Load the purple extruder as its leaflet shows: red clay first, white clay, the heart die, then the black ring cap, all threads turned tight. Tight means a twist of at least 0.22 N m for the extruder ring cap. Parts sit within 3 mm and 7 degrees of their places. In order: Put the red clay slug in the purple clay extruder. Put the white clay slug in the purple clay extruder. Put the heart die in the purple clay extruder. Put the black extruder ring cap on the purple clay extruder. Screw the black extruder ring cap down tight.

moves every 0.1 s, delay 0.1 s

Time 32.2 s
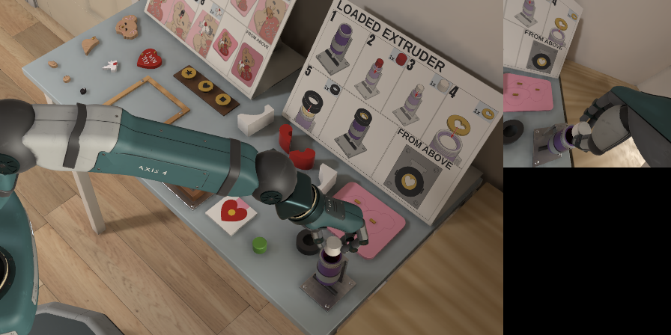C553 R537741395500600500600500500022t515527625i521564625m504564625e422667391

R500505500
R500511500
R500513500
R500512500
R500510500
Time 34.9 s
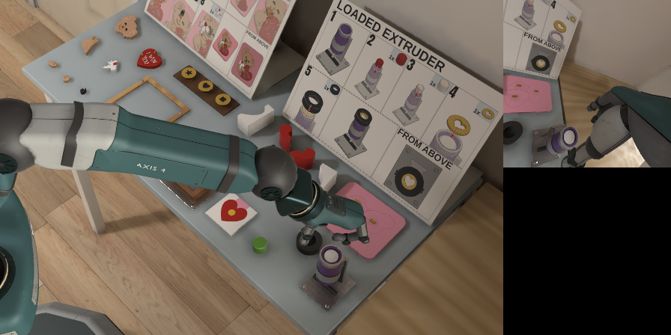C553 R537739395500600500600500500064t515494625i517601626m505545588e421667391

Rm501499492
hold
Rm500500498
R498501505501500500500t500515501i500489500
R492503516502500499500t500516501i500488501
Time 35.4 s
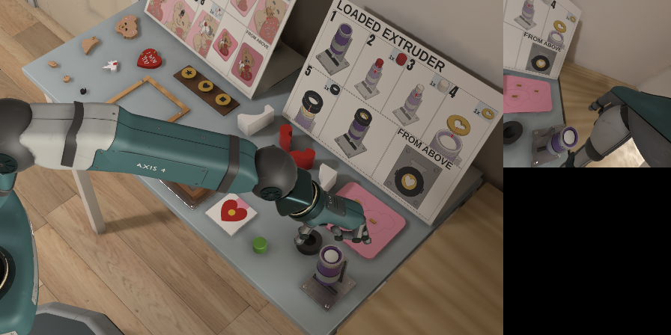C553 R536739395500600500600500500070t515489623i515602625m506543575e421667391

R486505528503499499500t500514498i500488498
R482507537505499499500t500509492i500489488
R480509543506499498500t501511484i501488482
R477509548506499498500t501510485i501491485
R475510551507498499500t500504492i501498493
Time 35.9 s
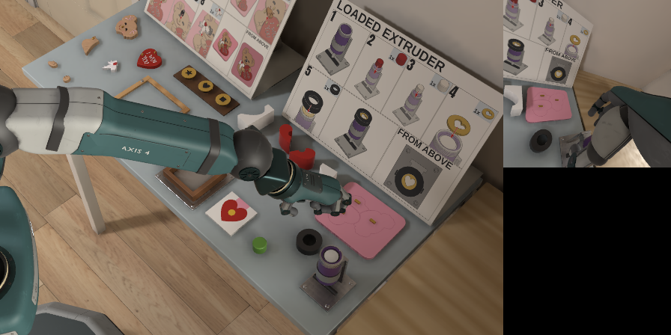C553 R528742413503600508600497502034t516513613i516579611m506544574e415663394

R476510551507498499500t499501498i499500500
R476510551507497499500t500506498i500495499m500500498
R475510552507497499500t500501499i500498499m500500499
R475510552508497500500t501505498i501494498m500500498
R475510552508497500500t500499499i500502500m500500501
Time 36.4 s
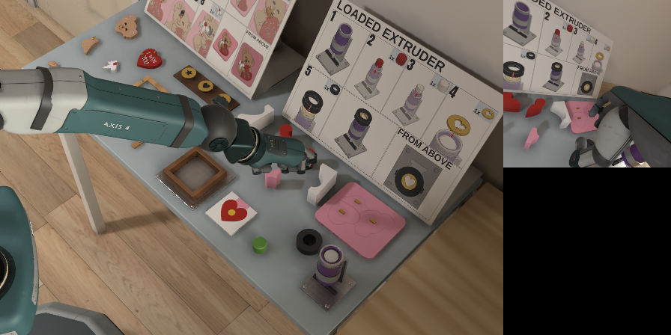C553 R515748440504598520600494506026t516518607i516575607m506544573e409661400

R475511552508497500500
R476510552508497501500t500498500
R476510552507496501500
R475511552507496501500
R474510552508497501500
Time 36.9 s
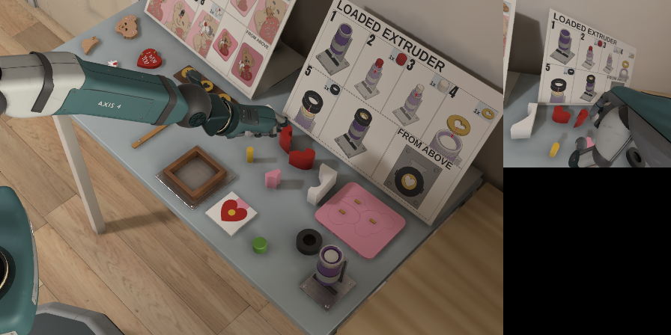C553 R502753467502594534599494511028t516517607i516576607m506544574e407661406

R475510552508497502500
R475510552508497502500
R475510551508497502500
R475510551508497503500
R475510551507497503500
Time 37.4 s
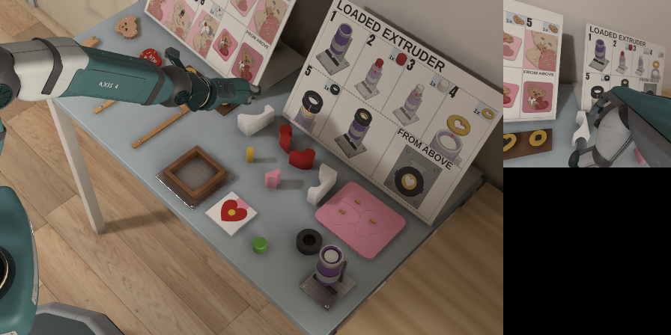C553 R489758494496588547599496516028t516517607i516576607m506544574e408664415

R476511550507497503500
R477511546507497503500
R480512540506498503500
R483513533505498502500
R487515525504499502500
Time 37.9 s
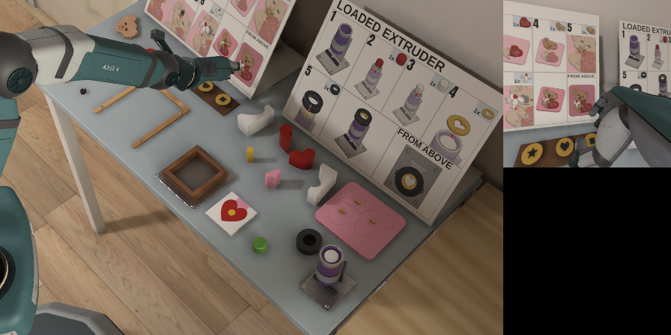C553 R478764518489582556598499520028t516517607i516576607m506544574e410669426

R492516515
R496514508502500500500
R498507503501500500500
hold
hold
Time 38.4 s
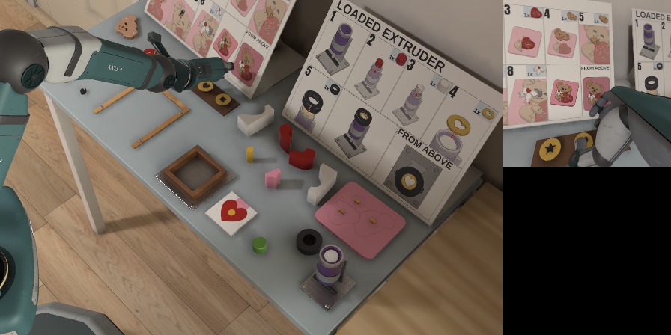C553 R475771524487580558598500521028t516517607i516576607m506544574e412674432

hold
R500508500
R500517500
R500522501
R500521501
R499517500
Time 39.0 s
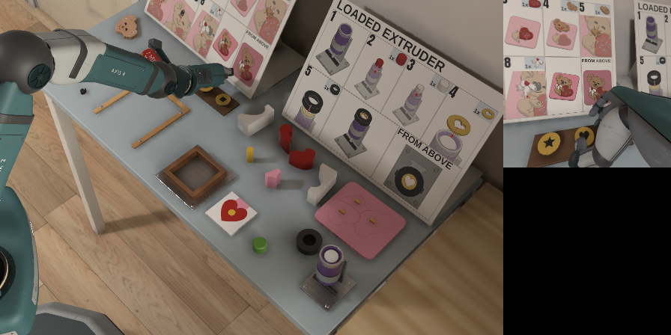C553 R475776525487580558598500521028t516517607i516576607m506544574e413676435

R500512499
R500507499
hold
hold
hold
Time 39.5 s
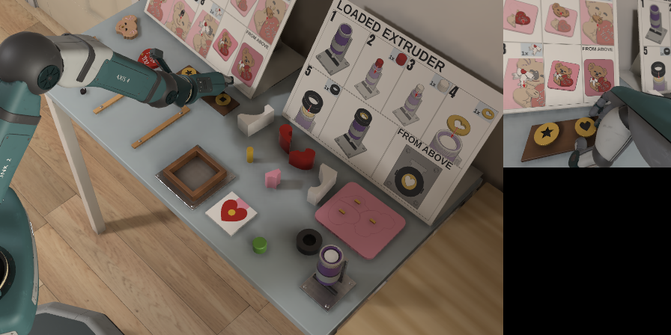C553 R474782524487580559598500521028t516517607i516576607m506544574e415679437

Rt500505500i500495501
hold
Ri501495500
Rt501502500i501495500
Ri501495500
Ri500495500
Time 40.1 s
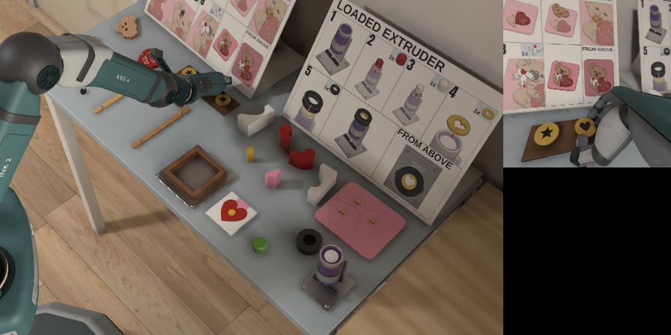C553 R474782524487580559598500521019t517522607i517570608m506544574e415679437

Rt500499500i500499500
Rt500502499i500498499m500500499
Rm500500497
Rt500504499i501497499
R500500500497498499500i501496499m500500497
R500500501492494498500m500500497
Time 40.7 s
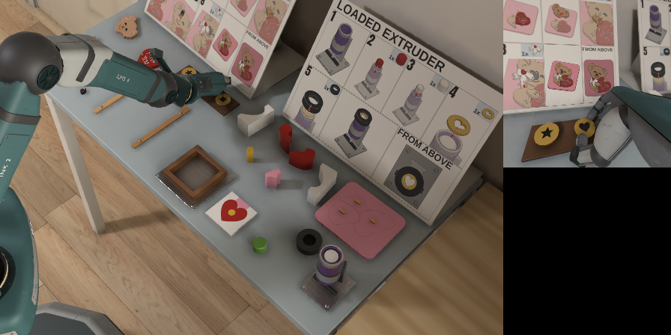C553 R474782524487580559598500521018t517523607i517568608m506544572e415679437

R500499501489491497500t499502499i500497499m500500497
R500499501487489496500
R500500501487488495500
R500500501488488495500
R500500501489487495500
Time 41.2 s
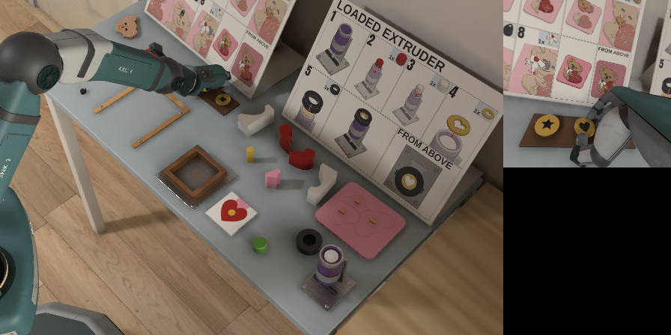C553 R475782524484591539593500537017t517524607i517568608m506544568e415679437

R500500502489487494500
R500500502490486494500
R499500501490486494500
R499500501491486494500
R499500501492486493500
